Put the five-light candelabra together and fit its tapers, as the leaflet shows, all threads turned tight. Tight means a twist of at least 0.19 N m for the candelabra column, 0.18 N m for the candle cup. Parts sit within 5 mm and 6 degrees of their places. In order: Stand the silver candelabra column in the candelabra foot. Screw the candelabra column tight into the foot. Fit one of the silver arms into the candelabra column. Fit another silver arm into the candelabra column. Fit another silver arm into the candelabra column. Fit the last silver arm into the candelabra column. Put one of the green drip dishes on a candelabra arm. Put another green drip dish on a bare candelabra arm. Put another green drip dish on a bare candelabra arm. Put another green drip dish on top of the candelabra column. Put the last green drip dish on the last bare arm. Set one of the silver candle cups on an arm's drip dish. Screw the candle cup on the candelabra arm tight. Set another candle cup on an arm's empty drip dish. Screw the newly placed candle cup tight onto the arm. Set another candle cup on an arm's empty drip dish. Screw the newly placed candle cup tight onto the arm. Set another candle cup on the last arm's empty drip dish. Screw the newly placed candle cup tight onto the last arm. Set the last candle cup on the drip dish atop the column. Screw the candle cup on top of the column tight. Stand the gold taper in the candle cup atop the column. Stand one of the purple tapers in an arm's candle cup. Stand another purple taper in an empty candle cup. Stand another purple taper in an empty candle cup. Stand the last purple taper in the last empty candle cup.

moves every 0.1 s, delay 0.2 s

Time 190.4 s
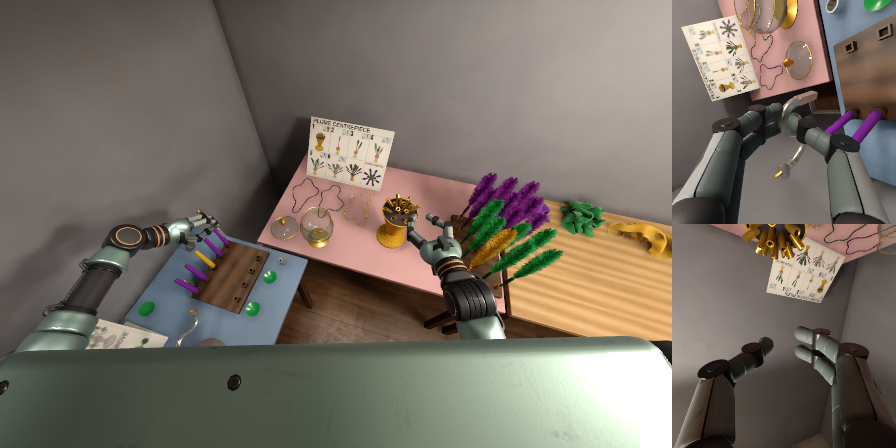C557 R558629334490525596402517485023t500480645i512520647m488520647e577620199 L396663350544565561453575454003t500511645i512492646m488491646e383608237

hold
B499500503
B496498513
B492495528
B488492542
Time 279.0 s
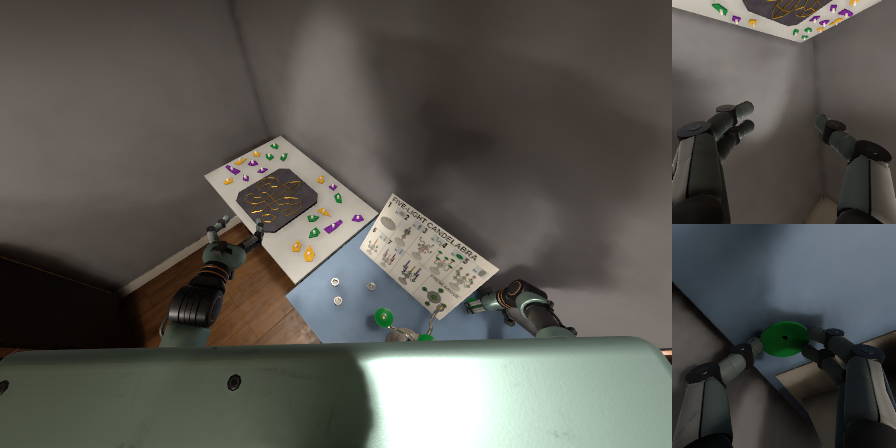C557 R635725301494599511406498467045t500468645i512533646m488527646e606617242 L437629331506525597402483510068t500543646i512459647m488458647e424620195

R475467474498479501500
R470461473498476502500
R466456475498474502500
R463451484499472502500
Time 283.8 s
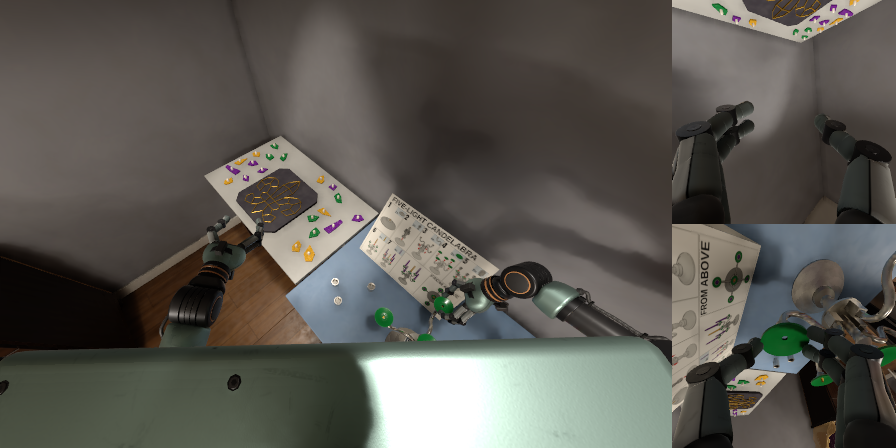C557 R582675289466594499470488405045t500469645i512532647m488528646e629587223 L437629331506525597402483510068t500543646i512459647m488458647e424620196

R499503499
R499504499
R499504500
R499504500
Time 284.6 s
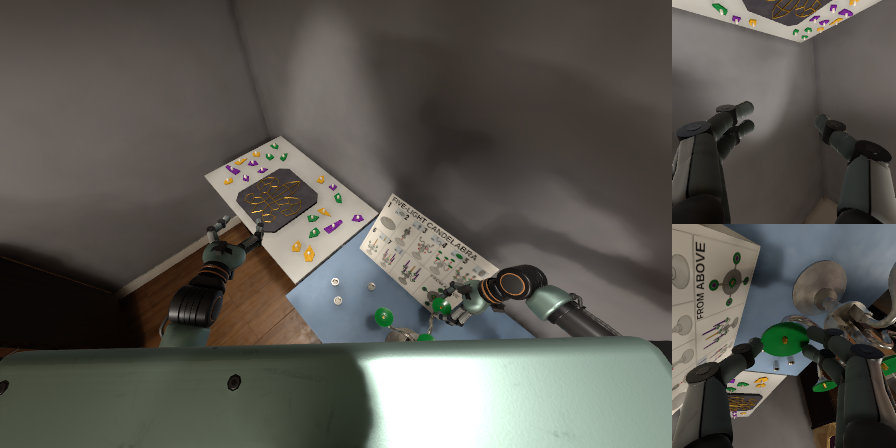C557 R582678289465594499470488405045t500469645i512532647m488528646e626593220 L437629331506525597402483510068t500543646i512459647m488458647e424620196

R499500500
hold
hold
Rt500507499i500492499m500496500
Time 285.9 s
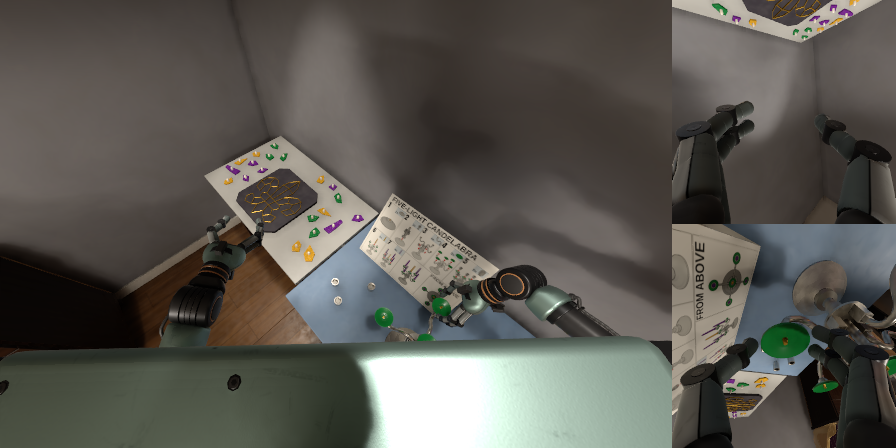C557 R581679289466594499470488405060t500461645i512540647m488537647e625593220 L437629331506525597402483510068t500543646i512459647m488458647e424620196

hold
hold
R500491499
R500484499499502499500
R499483499496510498500
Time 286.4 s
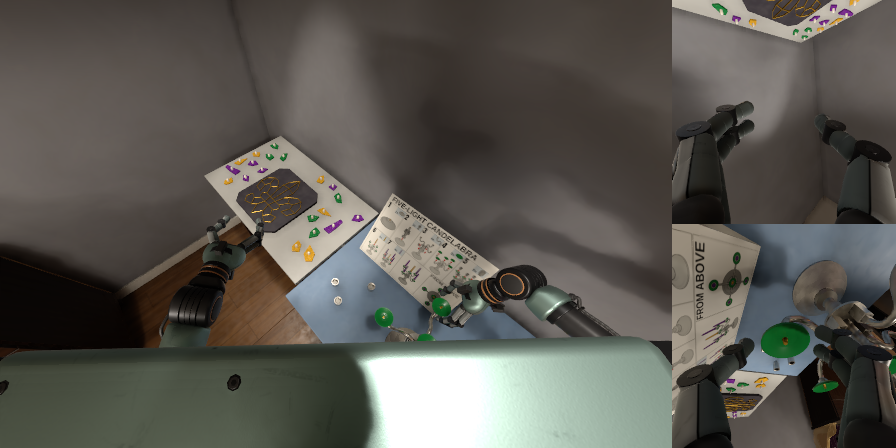C557 R581678289465594499470488405067t500458645i512542647m488541646e625593220 L437629331506525597402483510068t500543646i512459647m488458647e424620196

R499486500494517497500
R499491500495513498500
hold
R499499499500501500500
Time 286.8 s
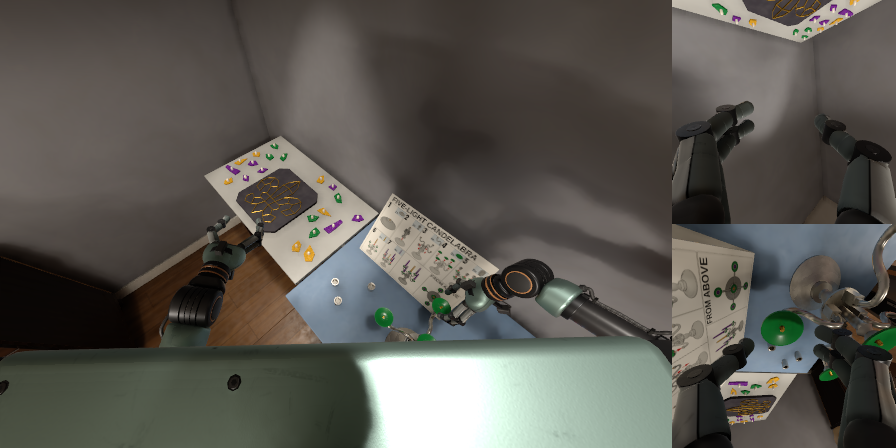C557 R582672289469595499455484412067t500458645i512542647m488541646e631584225 L437629331506525597402483510068t500543646i512459647m488458647e424620196

hold
hold
R500497500495517496500t500504500i500496500m500496500
R500494501490534493500t500512500i500488500m500488500
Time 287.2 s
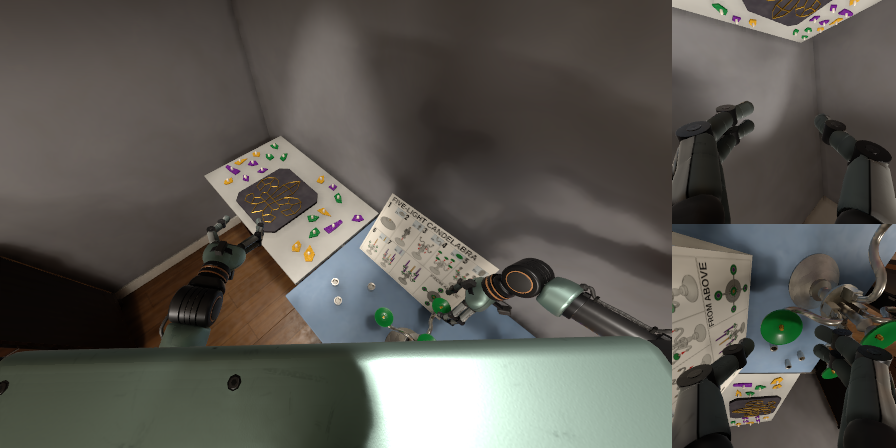C557 R582672289469595499453483413067t500458645i512542647m488541646e632583225 L437629331506525597402483510068t500543646i512459647m488458647e424620196

R501494502488543492500t500512500m500488500
R502495501488546492500t500502500i500498499m500498500
R504496501487550492500t500506499i500495499m500495499
R506497501487552494500t500502500i500498500m500499500
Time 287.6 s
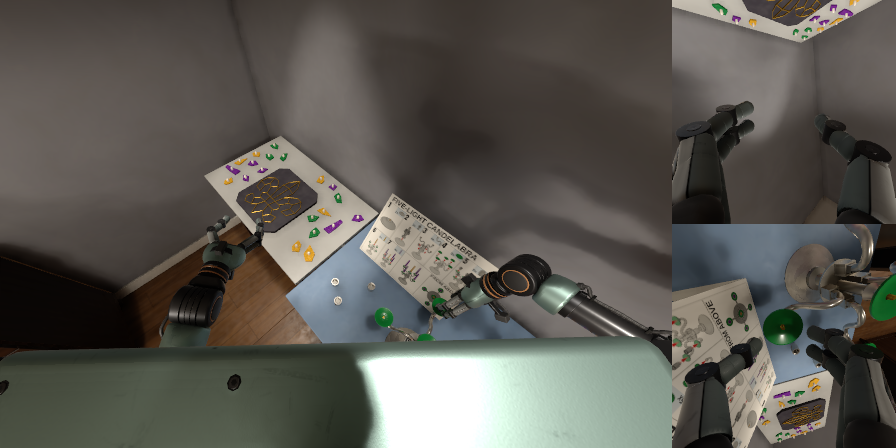C557 R582670289477597498417479448047t500468645i512532647m488532647e631584225 L437629331506525597402483510068t500543646i512459647m488458647e424620196

R508498501487554496500t500507499i500494499m500494499
R510499501486554498500t500501500i500498500m500498500
R512501501485554500500t500503500i500497500m500497500
R514502500484553502500t500498501i500500501m500500501
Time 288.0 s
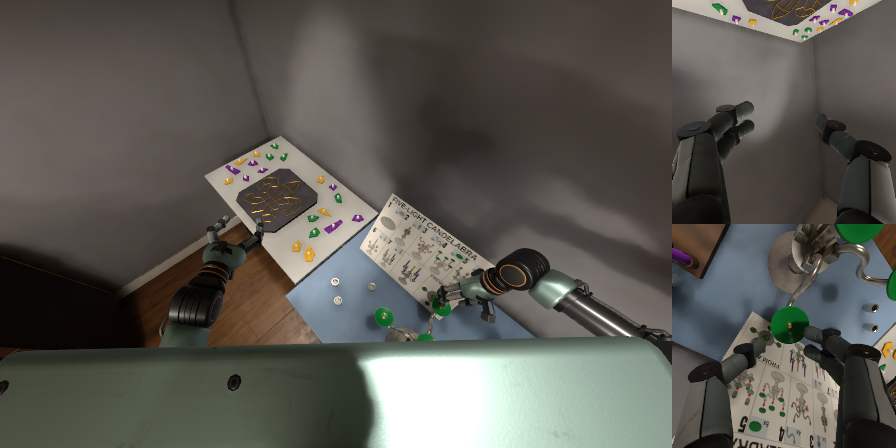C557 R586669290482598495404484523040t500472645i512529646m488529646e630588225 L437629331506525597402483510068t500543646i512459647m488458647e424620196

R515503499482553504500
R516504499480552504500i500501500
R518505498478553503500
R520507496477551502500
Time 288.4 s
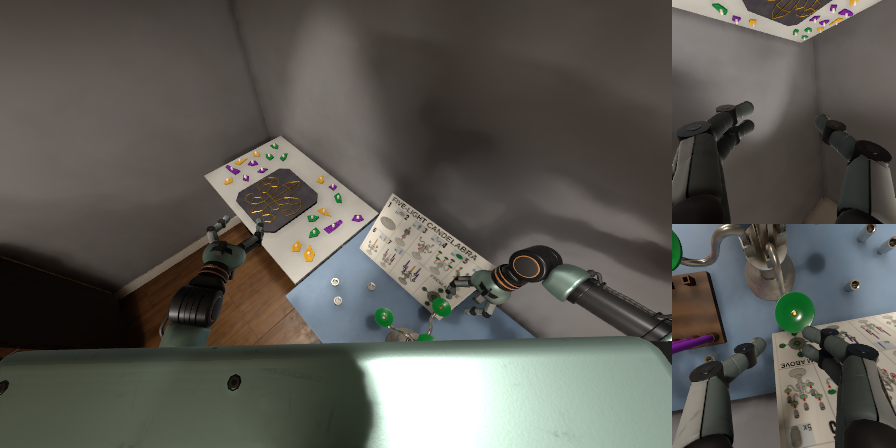C557 R591671290472595488449496586040t500471646i512528647m488528647e633582229 L437629331506525597402483510068t500543646i512459647m488458647e424620196

R522510494476550500500
R524513492474550498500
R528517488474549496500
R532521484474549493500
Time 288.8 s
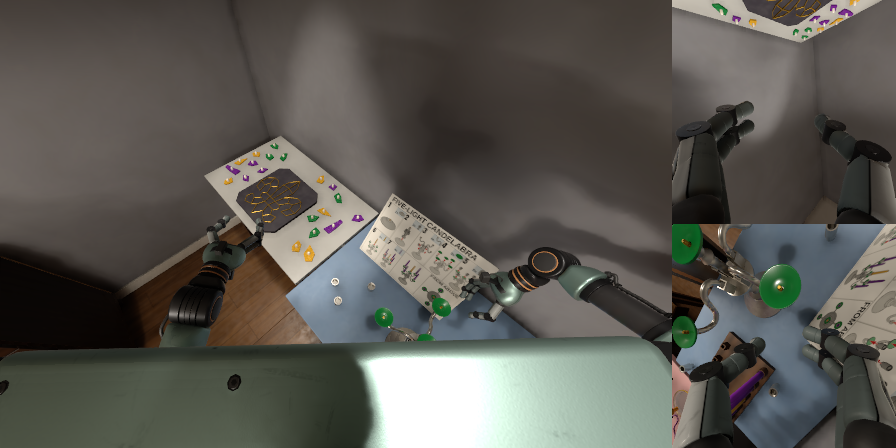C557 R600674288458589482520529594041t500470646i512529647m488528647e633583230 L437629331506525597402483510068t500543646i512459647m488458647e424620196

R537528476477549488500
R540534471481546483500
R541538466488541479500
R540540463494536476500
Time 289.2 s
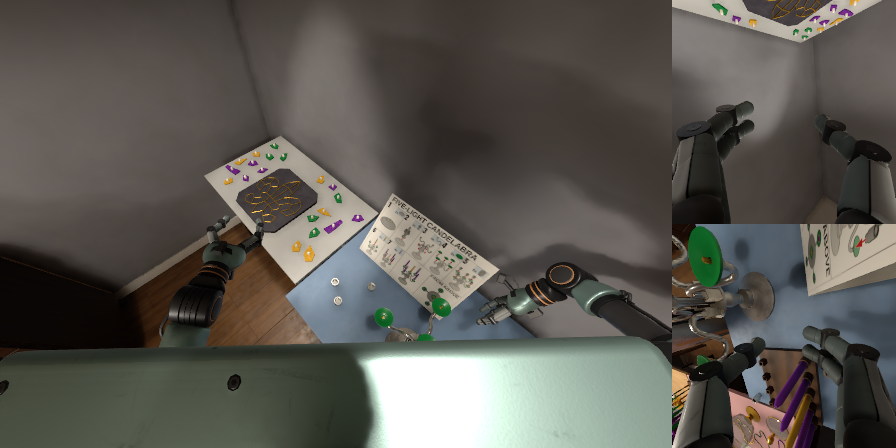C557 R615685280456588482577547543041t500470646i512529646m488528647e630587228 L437629331506525597402483510068t500543646i512459647m488458647e424620195

R538538463501530475500
R532534467505524475500
R523525475505520479500
R513516485504517486500
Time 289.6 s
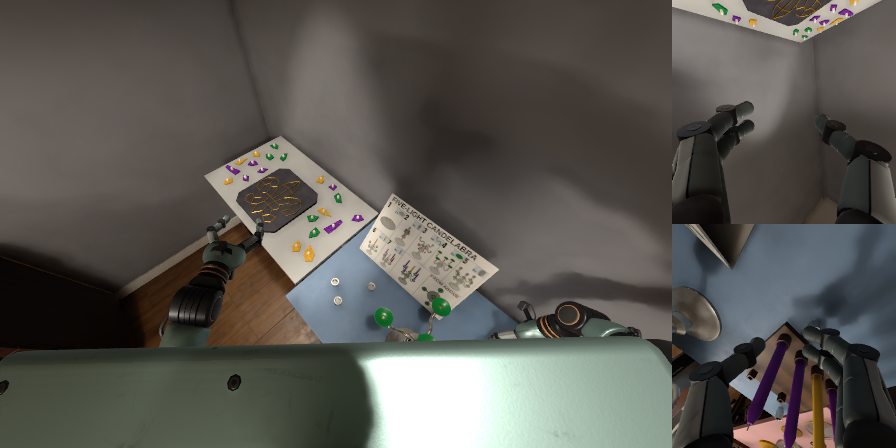C557 R632702266481598493598519495041t500470646i512529646m488528647e629585220 L437629331506525597402483510068t500543646i512459647m488458647e424620196

R506509492503512491500
R503505496501507495500
R501501498500503497500
R501500499500502498500
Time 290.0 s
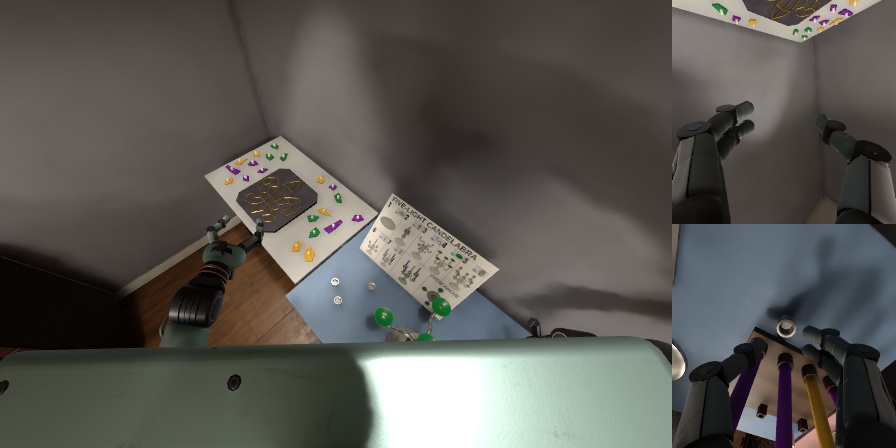C557 R638709260498600500597502474041t500470646i512529646m488528647e627587214 L437629331506525597402483510068t500543646i512459647m488458647e424620196

hold
hold
hold
R499510500500504500500
R498521499500508500500
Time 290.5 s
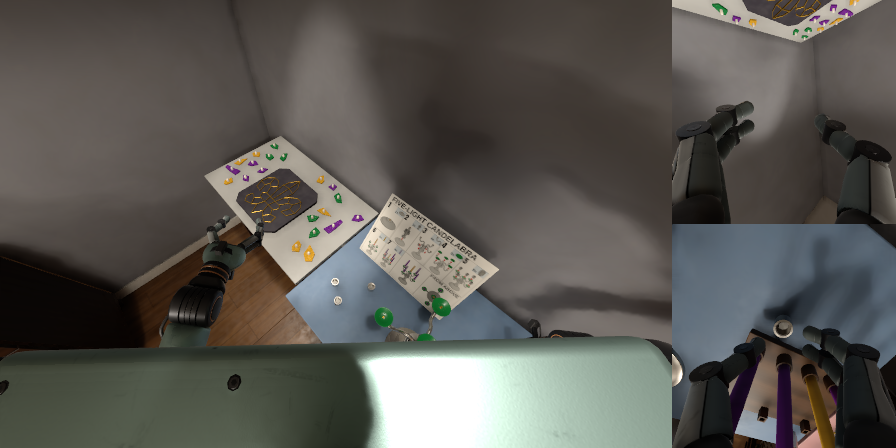C557 R639709260500600500596500471041t500470646i512529646m488528647e626587213 L437629331506525597402483510068t500543646i512459647m488458647e424620196

R497523499500507500500
R499519499500503500500
R499516500
R499514500
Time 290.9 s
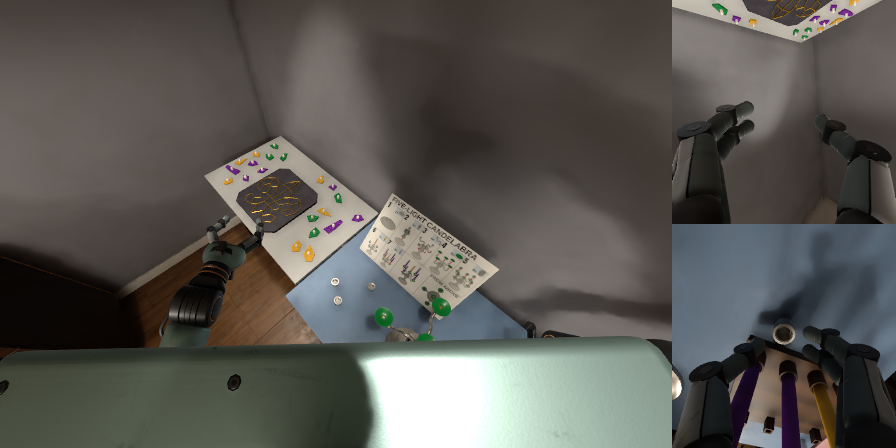C557 R638716259500600500593500464041t500470646i512529646m488528647e621596212 L437629331506525597402483510068t500543646i512459647m488458647e424620196

R499511500
R499508499
R499505499
R500502499
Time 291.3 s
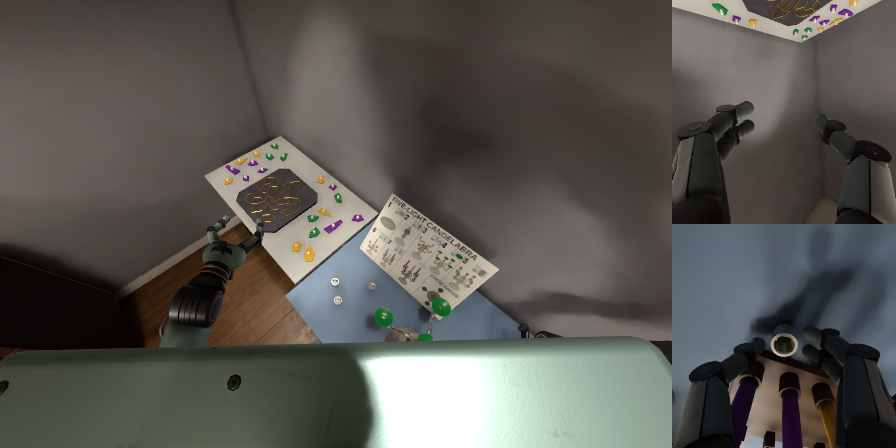C557 R638722259500600500593500463041t500470646i512529646m488528647e616603214 L437629331506525597402483510068t500543646i512459647m488458647e424620196

hold
hold
Rt500505500i500496500m500495500
Rt500513500i500488500m500488500
R499500500m500488500
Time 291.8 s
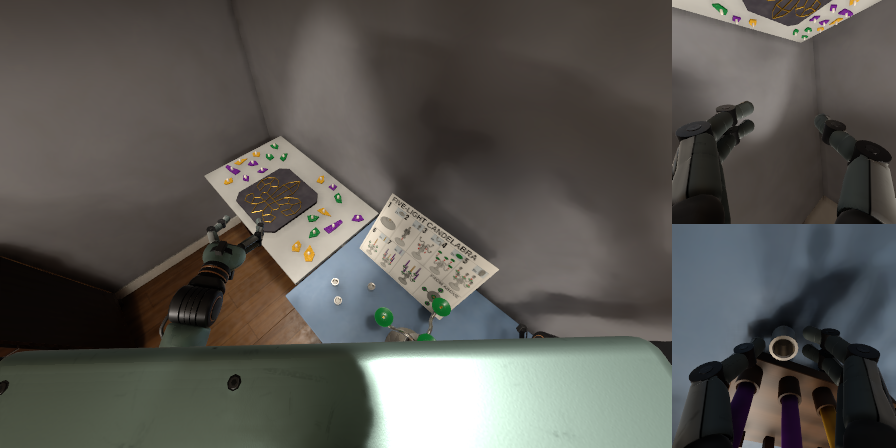C557 R638724259500600500593500464041t500470646i512529646m488528647e615604214 L437629331506525597402483510068t500543646i512459647m488458647e424620196

Rt500503499i500498499m500497499
Rt500510496i500493498m500492497
Rt500517492i500487495m500486494
Rt500522490i500483494m500482493
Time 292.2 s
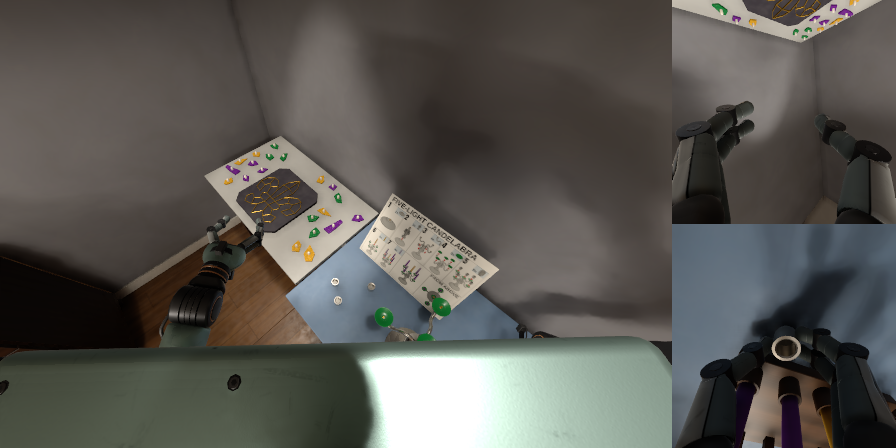C557 R638724259500600500593500464024t500479646i512521646m488520647e614605214 L437629331506525597402483510068t500543646i512459647m488458647e424620196

Rt500522490i500483494m500482493
hold
Rm500482493
hold
hold
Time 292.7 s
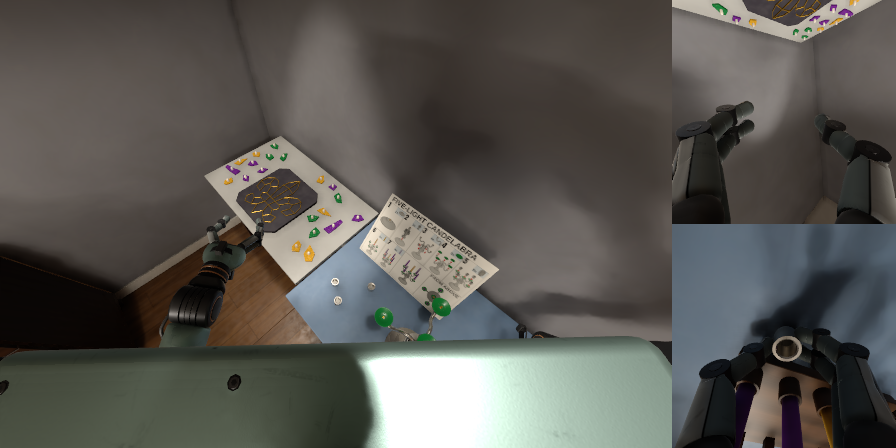C557 R638724259500600500593500464020t500482644i512519646m488519646e614605214 L437629331506525597402483510068t500543646i512459647m488458647e424620196

R500491500
R501484501500496500500
R505485506499482500500
R510488514498467501500
R516485527497457502500
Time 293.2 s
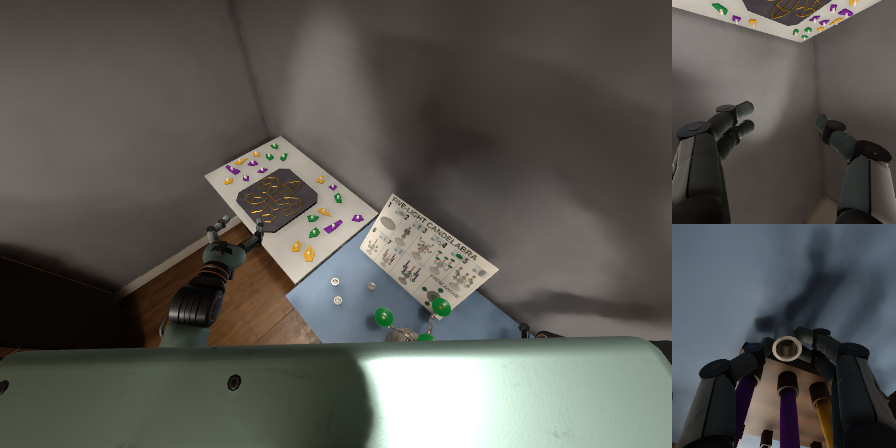C557 R639720260500600500595500468020t500482644i512519646m488519646e617602213 L437629331506525597402483510068t500543646i512459647m488458647e424620196

R519479535496453503500
R516471540496448503500
R508467538496445504500
R497465533497443504500
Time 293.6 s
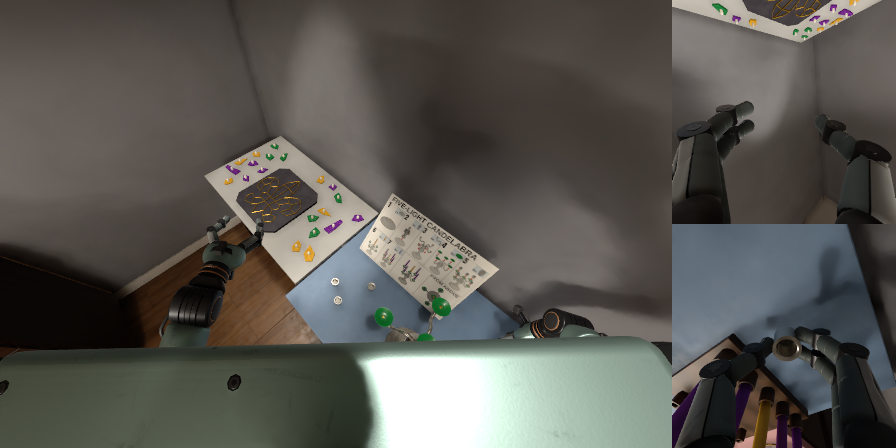C557 R646714271498600495595503530020t500482644i512519646m488519646e620601221 L437629331506525597402483510068t500543646i512459647m488458647e424620196

R487465525498443504500
R477465518498443504500
R471465514498444504500
R467466511499445504500t500520491m500484494
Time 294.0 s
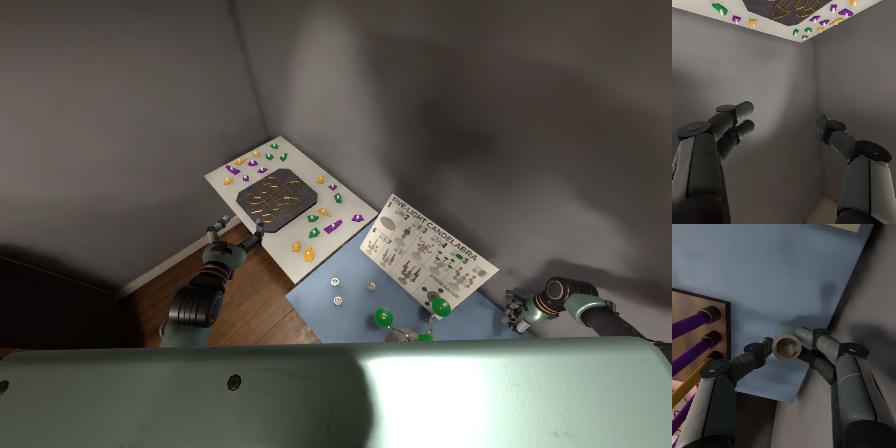C557 R643699284499599490542510590019t500482644i512519646m488518646e624597227 L437629331506525597402483510068t500543646i512459647m488458647e424620195

R463468508499445504500
R461469506498445505500
R458469505498443505500
R458470503498444505500
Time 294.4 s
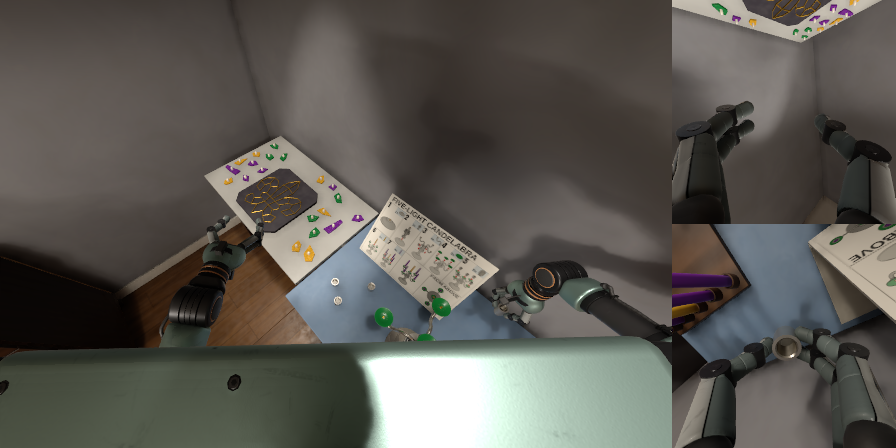C557 R629686288503599489463512592019t500482644i512519646m488518646e630587227 L437629331506525597402483510068t500543646i512459647m488458647e424620196

R456472501498445505500
R454473500498445505500
R452474500498444505500
R451477499498444506500
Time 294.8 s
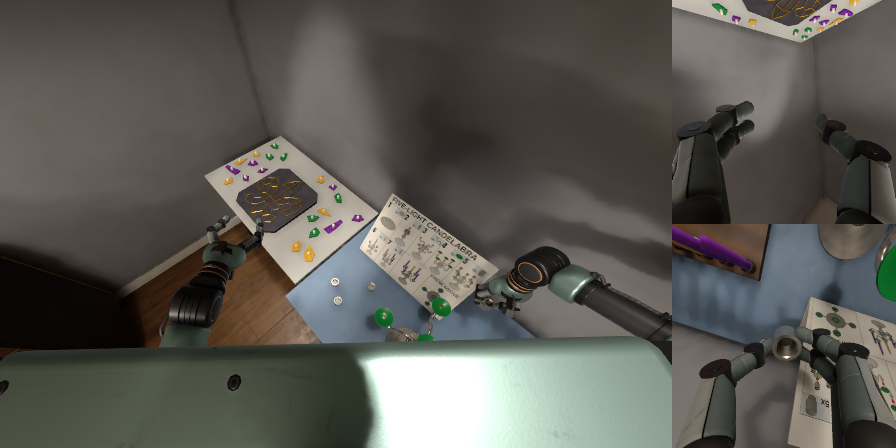C557 R612674290506599489407509536019t500482644i512519646m488518646e634580230 L437629331506525597402483510068t500543646i512459647m488458647e424620195

R453481497498445506500
R458487496499448506500
R462491496500449506500
R466496496501450506500
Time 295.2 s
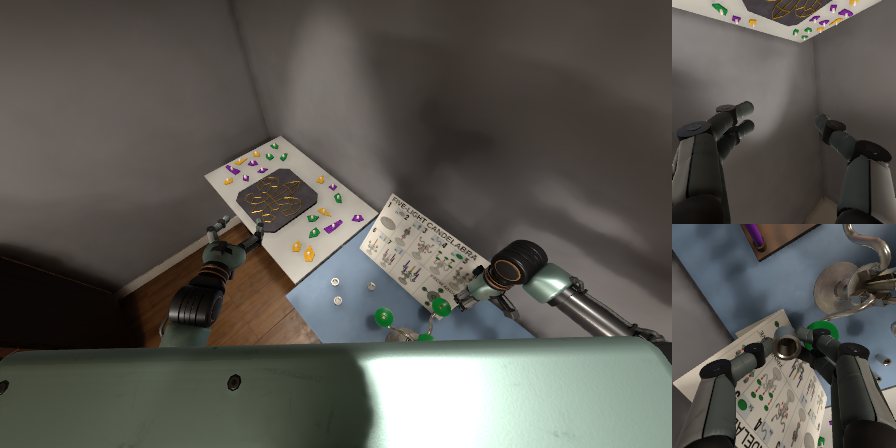C557 R591665289505600492413500450019t500482644i512519646m488518646e624597224 L437629331506525597402483510068t500543646i512459647m488458647e424620196

R471499496501452506500
R476502496501452505500
R481503497502454505500
R487503497501460504500
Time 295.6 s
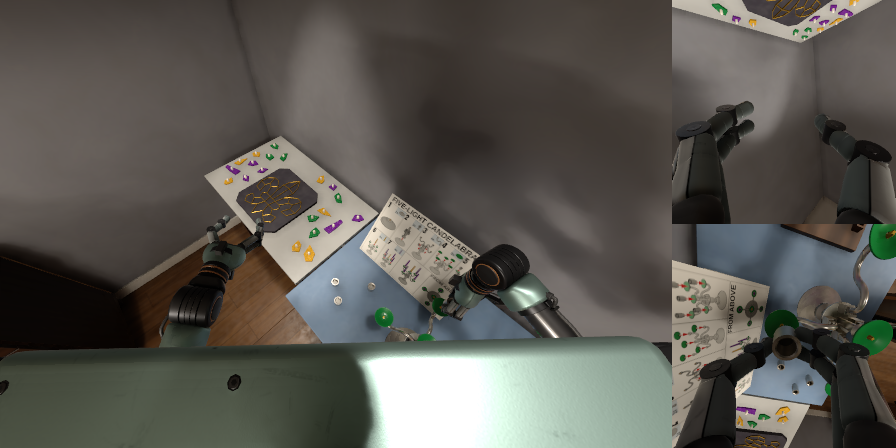C557 R578664288501600496467496406019t500482644i512519646m488518646e610611218 L437629331506525597402483510068t500543646i512459647m488458647e424620196

R493502498501469503500
R496501499501480501500
R498501499501488501500
R499500500500494501500t500519492i500482493m500485495
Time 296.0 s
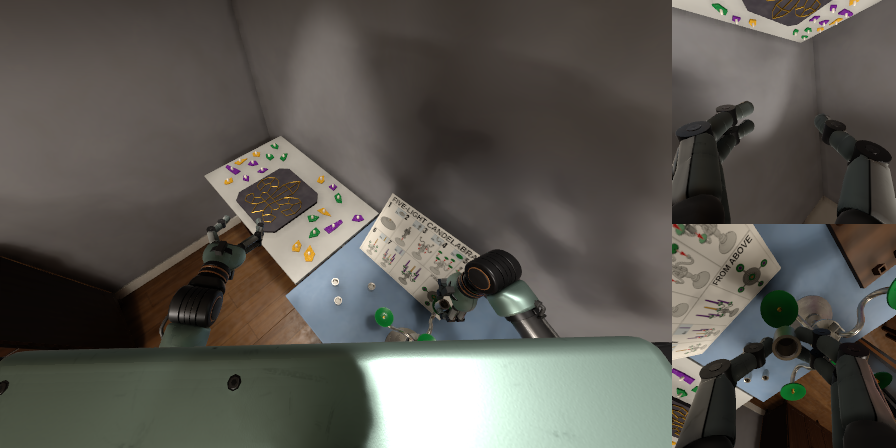C557 R575665287498600497510497401019t500482644i512519646m488518646e606613216 L437629331506525597402483510068t500543646i512459647m488458647e424620196

R500499500500497500500
hold
R499499499
R499500499500500500500
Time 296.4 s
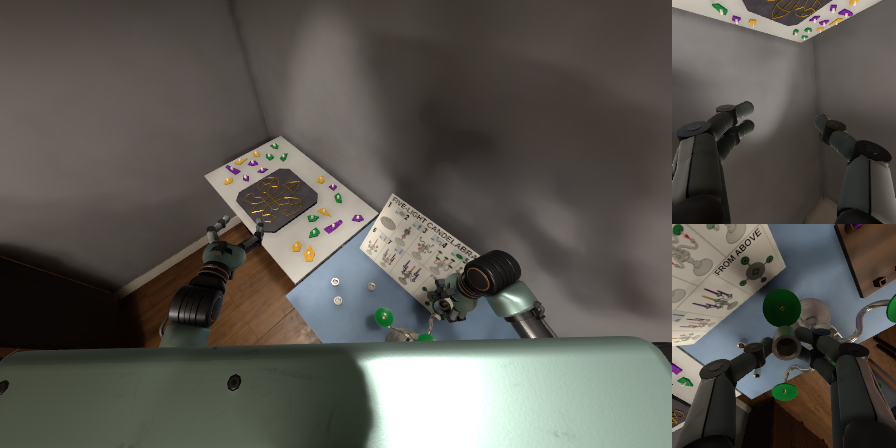C557 R574665287498600497519498402019t500482644i512519646m488518646e605614216 L437629331506525597402483510068t500543646i512459647m488458647e424620196

hold
hold
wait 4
R501499500
hold
